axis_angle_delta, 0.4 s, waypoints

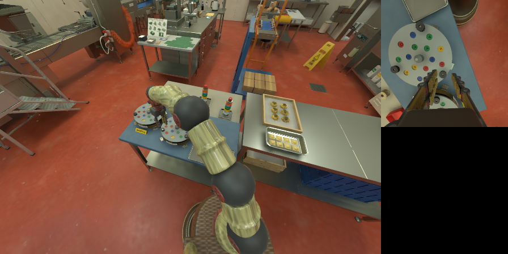R 653 387 1039, 2 0 -100, -76 66 -1, 40. Camera 56 196 1764, 61 -2 -79, -2 -100 0

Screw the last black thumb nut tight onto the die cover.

position: -4.9 -3.0 5.5; rotation: -0.34 0.94 0.05 0.5; gripper: 8.8
